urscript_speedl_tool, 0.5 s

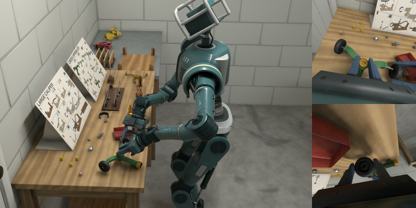R -130 1073 1463, -33 71 -63, 89 0 -46, 55. L -158 1040 1341, -77 61 20, 23 -3 97, 25. Base. Camera 1111, 0 51 86, 100 -1 0

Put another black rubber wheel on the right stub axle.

speedl(in_tool([0.002, -0.002, -0.001, 0.00, 0.00, 0.00]), a=5) # right
rq_move(150) # right
speedl(in_tool([0.000, 0.000, 0.000, 0.00, 0.00, 0.00]), a=5) # left
rq_move(226) # left
set_base([0.000, 0.000, 0.000])
